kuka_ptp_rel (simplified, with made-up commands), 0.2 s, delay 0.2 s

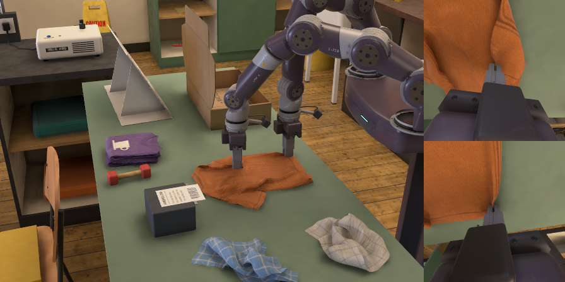R joints -22 32 35 110 1 5 13, 327 -80 16, -3 -1 -100, 15 -99 1, 3. L joints -25 62 8 75 0 37 21, 498 -20 17, -2 0 -100, -7 -100 0, 3. Torso joints 738. Base. Camera 678 1335 815, -7 -88 -47, -100 8 -1

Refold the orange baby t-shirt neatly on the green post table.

R: PTP_REL {A1 -0.22, A2 -0.59, A3 -0.25, A4 0.37, A5 -0.09, A6 0.47, A7 0.30}
R: GRIP(2.9)
L: PTP_REL {A1 0.23, A2 -0.92, A3 0.00, A4 0.62, A5 0.00, A6 0.34, A7 -1.24}
L: GRIP(2.2)
